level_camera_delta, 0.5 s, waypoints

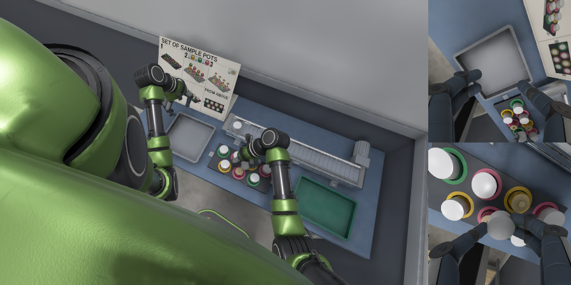R 135 839 291, 0 100 0, 100 0 9, 31, tips 0 -24 144, 12 24 146, -12 25 146. L -146 725 502, 0 100 -1, 85 0 53, 53, tips 0 35 145, 12 -34 147, -12 -35 146. Base. Camera 928, 0 91 42, 100 0 0

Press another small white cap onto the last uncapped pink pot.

R476506482500496500485t500527488i500476491m500476491 L500500500500500500501t500500500i500499500m500499500 B500500500
